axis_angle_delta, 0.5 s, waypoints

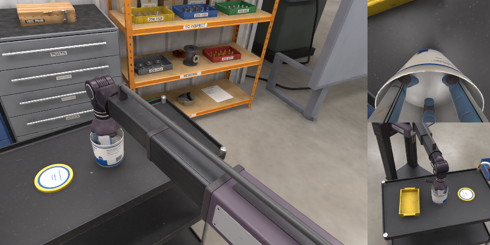R 716 -407 892, 0 0 -100, 0 100 0, 0, tips 0 -6 146, 7 5 148, -7 5 148. Camera 302 198 1561, 19 -77 -61, -95 -29 7

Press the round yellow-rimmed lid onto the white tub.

position: 0.0 0.0 9.2; rotation: 0.82 0.36 0.44 0.1; thumb: 0.0 0.3 -0.1; index: -0.6 -0.3 -0.3; middle: 0.6 -0.3 -0.3
